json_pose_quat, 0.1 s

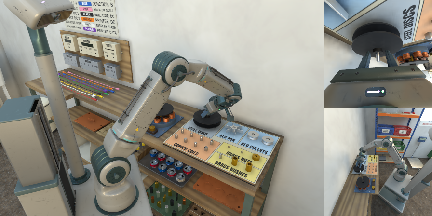R 563 267 67, -15 62 -77, -97 -22 1, 44. Base. Camera 78 -622 668, 23 84 -49, 96 -29 -4
{"arm": {"position": [0.563, 0.267, 0.067], "rotation": [0.210, -0.734, 0.587, 0.269], "gripper": 0.044}, "base": [0.000, 0.000, 0.000]}

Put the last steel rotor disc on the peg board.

{"arm": {"position": [0.563, 0.267, 0.087]}}
